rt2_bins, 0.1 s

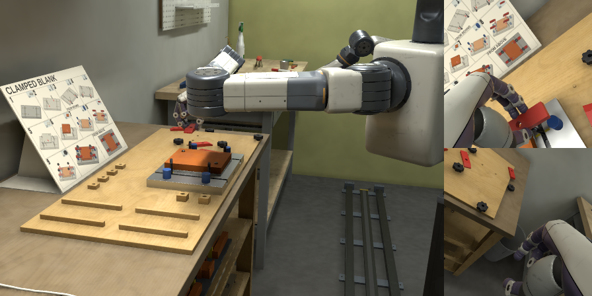R 505 -248 162, 4 3 -100, 91 41 5, 17, tips 15 25 124, 15 69 125, 6 43 74, -10 41 66, -22 39 59. L 608 253 124, 3 1 -100, -84 -54 -3, 18, tips 14 -29 125, 24 -62 125, 6 -62 125, -10 -42 56, -22 -42 51. Base. Camera -495 1221 494, 68 -68 -29, -70 -71 3

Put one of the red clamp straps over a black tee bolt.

0 128 128 128 128 128 128 211 128 128 128 128 128 128 128 128 128 128 128 128 128 128 128 128 128 127 128 129 128 246 128 128 128 128 128 128 128 128 128 128 128 128 128 128 128 128 128 128
